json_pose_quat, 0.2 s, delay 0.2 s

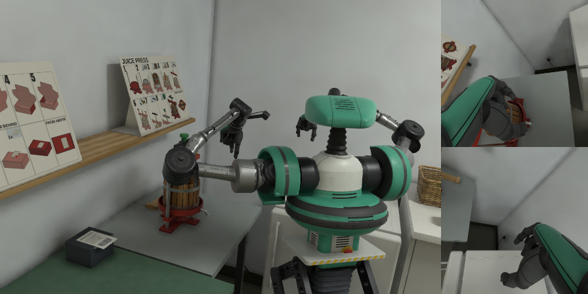R 477 -121 368, 0 -1 -100, 92 39 0, 41, tips 15 8 124, 15 85 125, 7 44 74, -10 40 66, -22 39 60. L 347 250 338, 1 -1 -100, -100 6 -1, 34, tips 15 -13 124, 15 -80 125, 6 -43 74, -10 -40 66, -21 -39 60. Base. Camera -1013 700 775, 92 -27 -28, -26 -96 7
{"right": {"position": [0.477, -0.121, 0.368], "rotation": [0.001, 0.554, 0.833, -0.003], "gripper": 0.041, "thumb": [0.015, 0.008, 0.124], "index": [0.015, 0.085, 0.125], "middle": [0.007, 0.044, 0.074], "ring": [-0.010, 0.040, 0.066], "little": [-0.022, 0.039, 0.060]}, "left": {"position": [0.347, 0.250, 0.338], "rotation": [0.002, 0.687, -0.727, 0.006], "gripper": 0.034, "thumb": [0.015, -0.013, 0.124], "index": [0.015, -0.080, 0.125], "middle": [0.006, -0.043, 0.074], "ring": [-0.010, -0.040, 0.066], "little": [-0.021, -0.039, 0.060]}, "base": [0.000, 0.000, 0.000]}

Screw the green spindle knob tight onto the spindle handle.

{"done": true}
